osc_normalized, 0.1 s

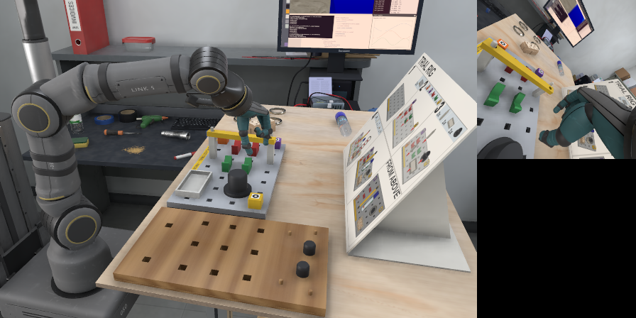R 446 137 105, 15 2 -99, 50 86 9, 25, tips 13 13 105, 13 64 105, 5 36 62. Base. Camera 576 -591 438, -21 87 -44, 97 23 -1

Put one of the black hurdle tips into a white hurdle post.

[0.054, -0.092, -0.010, 0.011, 0.008, -0.099, 0.50, 0.000, 0.000, 0.000, 0.000, 0.000, 0.000, 0.000, 0.000, 0.000, 0.000, 0.000, 0.000]
